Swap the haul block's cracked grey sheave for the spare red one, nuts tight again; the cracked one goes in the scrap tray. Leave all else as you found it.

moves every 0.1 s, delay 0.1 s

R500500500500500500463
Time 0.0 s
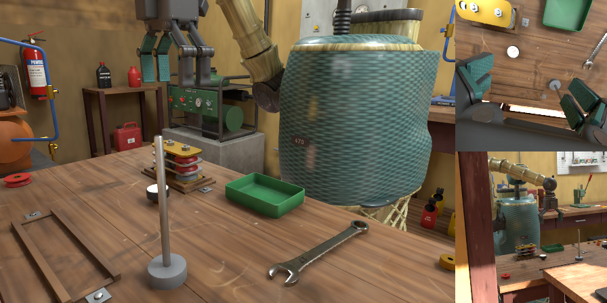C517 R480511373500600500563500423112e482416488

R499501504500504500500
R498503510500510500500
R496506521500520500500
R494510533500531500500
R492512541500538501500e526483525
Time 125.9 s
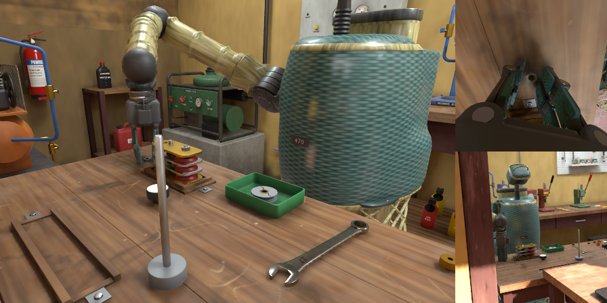C517 R447563443500600500595500532030e432470557

hold
hold
hold
hold
hold
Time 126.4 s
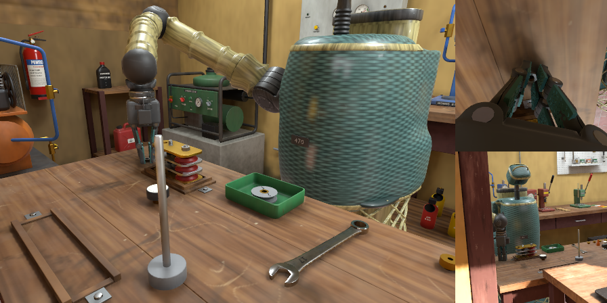C517 R446563443500600500595500532012e432470557

hold
hold
R501490500500486500500e500504504
R501479500500470500500e501504507
R500472500500460500500e501503508
R500469499500454500500e501503507
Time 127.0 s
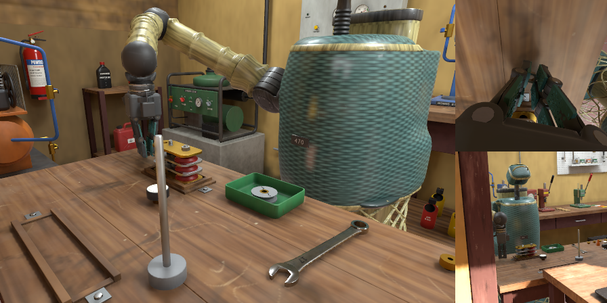C517 R447556444499600500576501565012e433471560

R500467499500451500500e501504506
R501467500501450500500e501502505
R503468498501450500500
R507469492501448500500
R513474486500446500500e496497485
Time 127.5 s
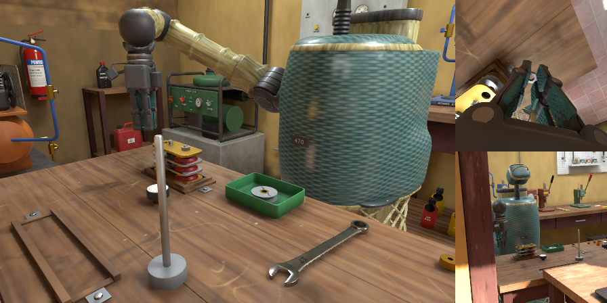C517 R447540443499600500502500600012e433472562

R520486478500444499500e492499476
R524495473500443499500e490499468
R526499471500443500500e490499465
R526500472500443500500e490500464
R526501472500443499500e491502463
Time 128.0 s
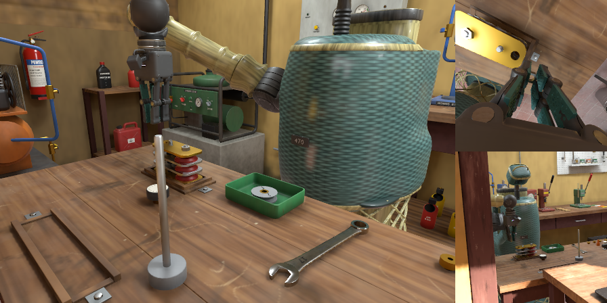C517 R461534429499600501408499540012e428470544

R523503474500447499500e491505466
R517508481500456499500
R511510490499468500500
R505506496499484500500
hold
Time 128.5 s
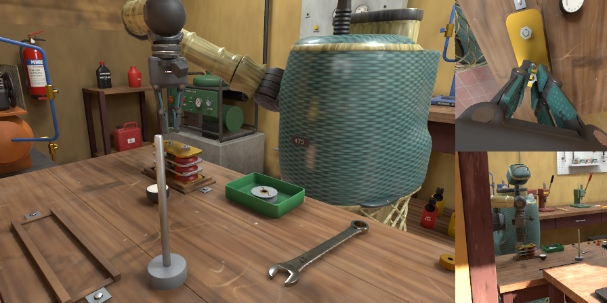C517 R468537420499600500404499472012e425472532

hold
R500500500
R500502499
R500506495
R500510493
R499511495
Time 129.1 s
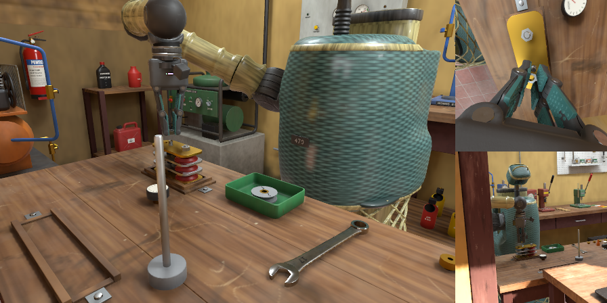C517 R468538419500600500404500471012e425473531

R500510498
R501508500
R500506500
R500503500
hold
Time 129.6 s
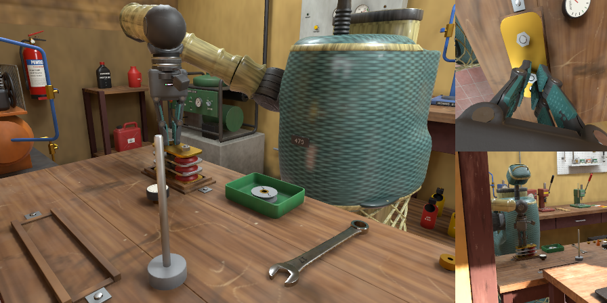C517 R468543418500600500404500471012e424474529

hold
R500502500500522500500e501498500
R500502500500544500500
R500501500500552500500e508485500
R500501499500552500500
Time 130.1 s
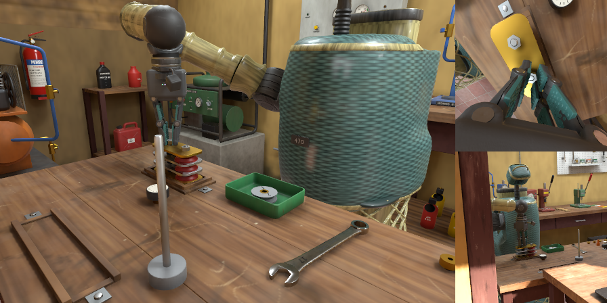C517 R468543418500600500401500512012e426470529

R500501499500552500500e509483500
R500501499500553500500
R500501500500553500500e510482500
R500501500500553500500
R500501499500553500500e512480499
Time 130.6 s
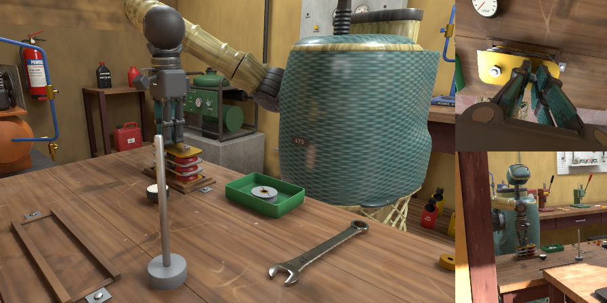C517 R468543418500600500456500590012e432460530

R500501499500554501500
R500501499500555500500e515478498
R500501499500555500500
R500501499500554501500e518476496
R500501499500555501500
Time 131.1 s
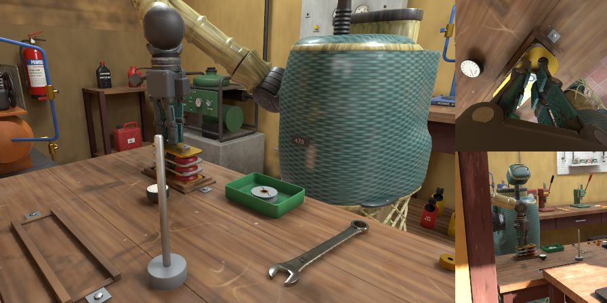C517 R468543418500600500546500589012e438450529

R500501499500555500500e522474494
R500501499500555500500
R500501499500555500500e526472491
R501500499500555501500
R501500499500554500500e531471488
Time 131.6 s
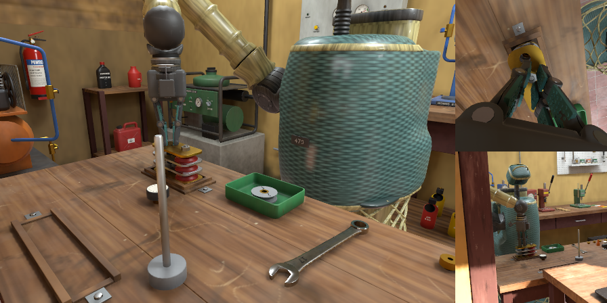C517 R468544418500600500600500505012e451435526

R501500499500555500500
R501500499500555500500e537471484
R501500499500555500500
R501500499500555500500e541473479
R501500498500554500500
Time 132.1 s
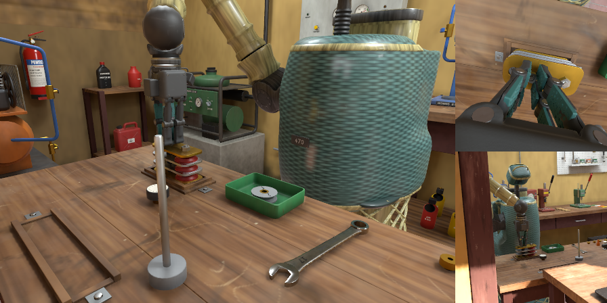C517 R468544418500600500555500417012e470419518

R501500498500554500500e546477475
R501500498500555500500e547480474
R501499498500555500500
R501499498500554500500e548484470
R501499498500554500500
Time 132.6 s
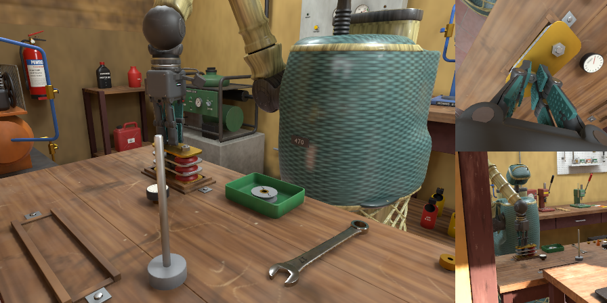C517 R468544418500600500456500410012e495407504

R501499499500555500500e547491469
R501499498500543501500
R501499498500524500514
R501499499500510500500
hold
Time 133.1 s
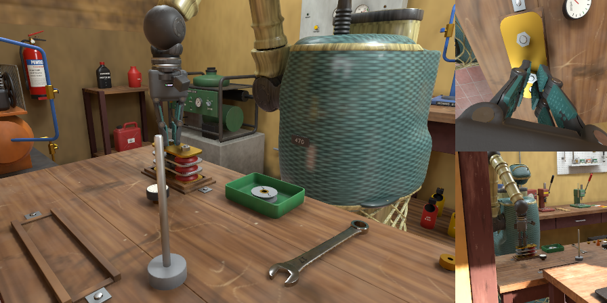C517 R468544417500600500404500473027e517403490

R501500500
hold
hold
hold
R501500500500496500500
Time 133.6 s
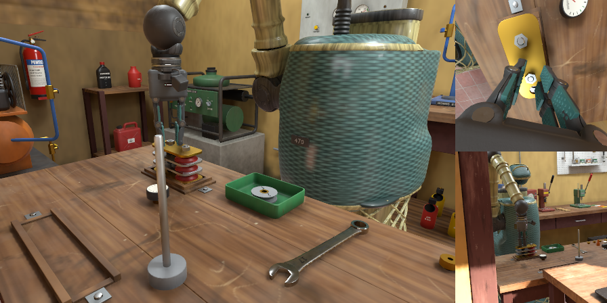C517 R468544417500600500403500474026e517403490

R500500500500477500500e478502516
R500500500500458500500
R499500501500449500500e454508531
R500500500500447500500
R500500500500447500500
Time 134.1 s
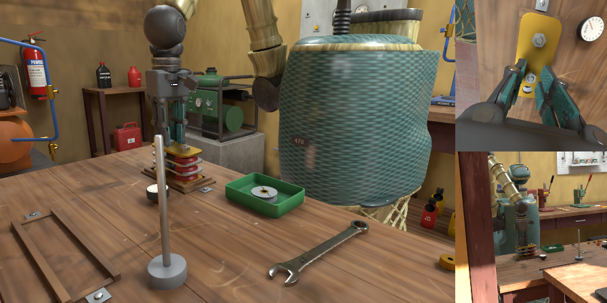C517 R468544417500600500430500428026e503405499

R500501500500447500500e452517527
R500500500500448500500
R500500500501448500500e453523524
R500500500501447500500
R500501500500447499500
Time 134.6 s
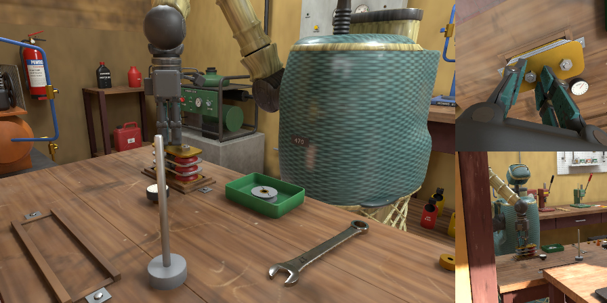C517 R469544417499600500533500406026e473417516

R500501500500448499500e459529519
R500500500500448500500
R500500500500447500500e465529514
R501500501500447500500e466530512
R500501501501447500500
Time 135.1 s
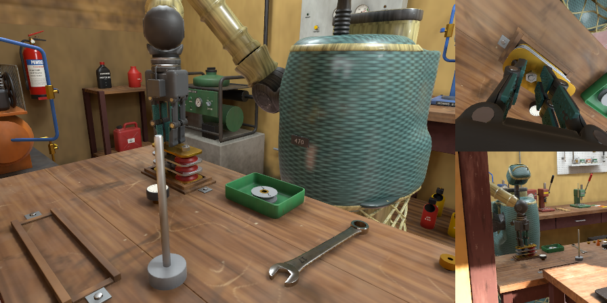C517 R468544417500600500595500468026e456430524

R500501500501447500500e473529507
R501500499500447500500
R500500500500448500500e477527507
R501500501500447500500
R501501500500447500500e480525504
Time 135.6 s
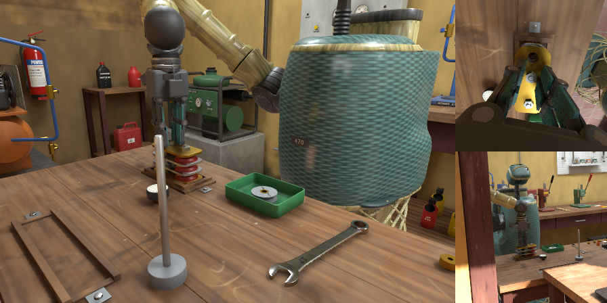C517 R468544418499600500578500563026e442445528

R500500499500447500500
R500500500500447500500e484523502
R501500500501447500500
R501501500501447500500e487522500
R500500499500449499500
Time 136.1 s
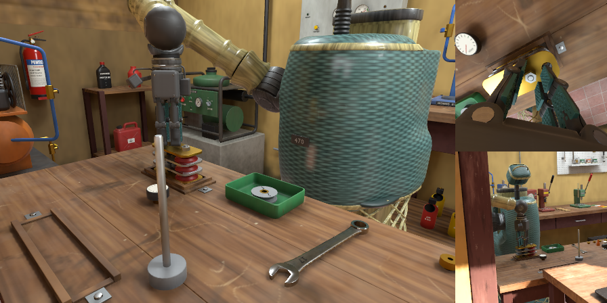C517 R468544418499600500488500599026e433458529

R500500500500454499474
R500500500500470500500e493511500
R501500500500487500500
hold
hold
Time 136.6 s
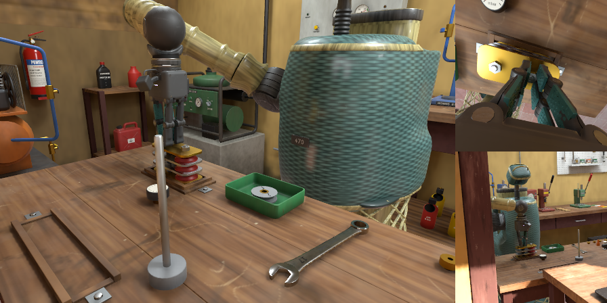C517 R468544418500600500429500570013e428465530

R501500500500522500500
R501500500500544500500e509484500
R501500500500552500500
R500500500500552500500e512481499
R500500499500552500500
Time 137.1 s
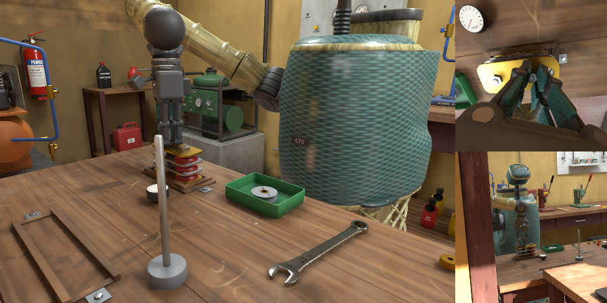C517 R468544418500600500473500596012e432460530

R500500499500553500500e514479498
R500500500500553501500
R500500500500552500500e517477496
R500500500500552500500
R501500499500553500500e521475494
